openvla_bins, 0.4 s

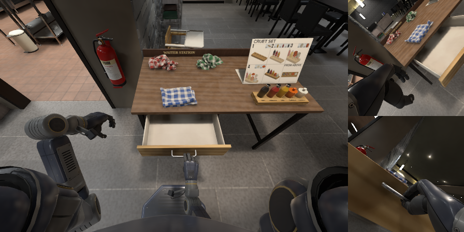R 72 233 732, 0 -38 93, 0 -93 -38, 0, tips 16 46 123, 23 53 125, 6 48 124, -10 42 56, -22 42 51. L -305 66 578, 0 58 81, -30 77 -56, 41, tips 15 -19 124, 23 -74 125, 6 -75 125, -10 -40 66, -21 -39 59. Base. Head 0 54. Camera 1452, 0 -58 -82

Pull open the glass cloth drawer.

128 134 124 128 128 128 0 128 128 128 128 128 128 128 128 128 128 128 128 128 128 128 128 128 128 128 128 128 109 128 128 128 128 128 128 128 128 128 128 128 128 128 128 128 128 128 128 128 128
